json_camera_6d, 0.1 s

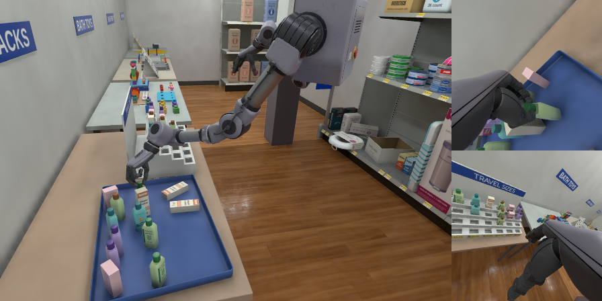R 96 -402 1438, -3 90 44, -86 -24 44, 96, tips 15 -12 123, 26 105 124, 5 106 125, -16 106 122, -40 102 103. L -347 128 1129, 6 97 23, 92 -14 36, 15, tips 15 -31 125, 22 -61 126, 5 -61 126, -11 -40 65, -27 -38 58. Base. Camera 742, 3 -90 -44
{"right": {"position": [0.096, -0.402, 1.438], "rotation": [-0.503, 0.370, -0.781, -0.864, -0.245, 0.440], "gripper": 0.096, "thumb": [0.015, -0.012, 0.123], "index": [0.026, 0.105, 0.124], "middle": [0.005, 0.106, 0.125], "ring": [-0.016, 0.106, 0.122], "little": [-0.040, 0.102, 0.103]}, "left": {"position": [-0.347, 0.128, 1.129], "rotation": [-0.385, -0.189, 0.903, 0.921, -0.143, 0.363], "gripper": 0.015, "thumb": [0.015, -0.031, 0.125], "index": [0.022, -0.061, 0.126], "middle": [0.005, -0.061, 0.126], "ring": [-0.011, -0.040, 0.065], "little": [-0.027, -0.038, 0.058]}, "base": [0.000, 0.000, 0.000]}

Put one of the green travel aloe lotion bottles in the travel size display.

{"right": {"position": [0.096, -0.402, 1.438], "rotation": [-0.503, 0.370, -0.781, -0.864, -0.245, 0.440], "gripper": 0.096, "thumb": [0.015, -0.012, 0.123], "index": [0.026, 0.105, 0.124], "middle": [0.005, 0.106, 0.125], "ring": [-0.016, 0.106, 0.122], "little": [-0.040, 0.102, 0.103]}, "left": {"position": [-0.346, 0.121, 1.126], "rotation": [-0.378, -0.191, 0.906, 0.924, -0.139, 0.356], "gripper": 0.000, "thumb": [0.016, -0.041, 0.122], "index": [0.022, -0.058, 0.125], "middle": [0.005, -0.056, 0.124], "ring": [-0.011, -0.040, 0.062], "little": [-0.027, -0.038, 0.055]}, "base": [0.000, 0.000, 0.000]}
